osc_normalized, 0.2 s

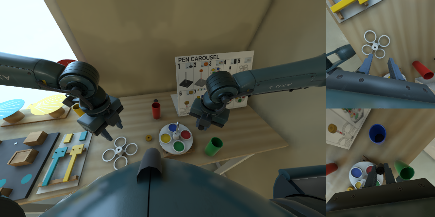R 342 -183 105, 13 -8 -99, -57 -82 -1, 21. L 326 148 134, 1 0 -100, 87 -50 1, 44. Base. Head -5 47. Camera 109 -7 471, 68 -6 -73, -9 -100 0

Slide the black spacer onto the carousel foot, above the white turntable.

[0.015, 0.213, 0.217, 0.000, 0.000, 0.000, 0.78, 0.000, 0.000, 0.000, 0.000, 0.000, 0.000, 0.21, 0.000, 0.000, 0.000, 0.000, 0.000]
